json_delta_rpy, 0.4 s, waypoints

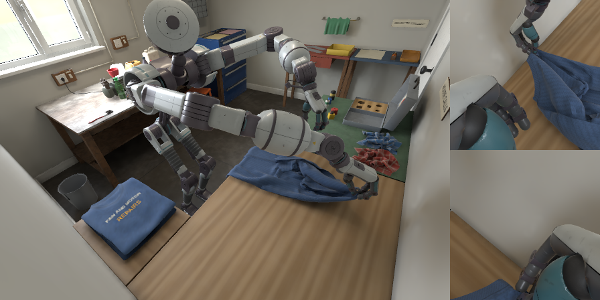R 1066 -45 128, 14 3 -99, 97 20 14, 0, tips 21 50 152, 30 70 153, 6 69 153. L 788 208 200, -1 -1 -100, -90 43 0, 51, tips 21 -23 154, 30 -94 155, 5 -93 155. Base. Camera 1018 -730 797, -51 59 -63, 80 60 -8

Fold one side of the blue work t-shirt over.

{"right": {"position": {"x": 2.6, "y": -2.6, "z": -2.1}, "rotation": {"roll": 0.2, "pitch": 0.3, "yaw": 0.3}, "thumb": {"thumb_x": 1.3, "thumb_y": 8.7, "thumb_z": -2.9}, "index": {"index_x": -0.1, "index_y": -5.8, "index_z": -1.8}, "middle": {"middle_x": 0.3, "middle_y": -2.0, "middle_z": -1.2}}, "left": {"position": {"x": 4.7, "y": -2.5, "z": -2.1}, "rotation": {"roll": 0.0, "pitch": 0.0, "yaw": 1.2}, "grip": 0.42, "thumb": {"thumb_x": -0.1, "thumb_y": -0.2, "thumb_z": 0.0}, "index": {"index_x": 0.0, "index_y": 0.8, "index_z": -0.1}, "middle": {"middle_x": 0.0, "middle_y": 0.1, "middle_z": 0.0}}, "base": {"forward": -1.0, "left": 0.0, "turn_left": 0.0}}
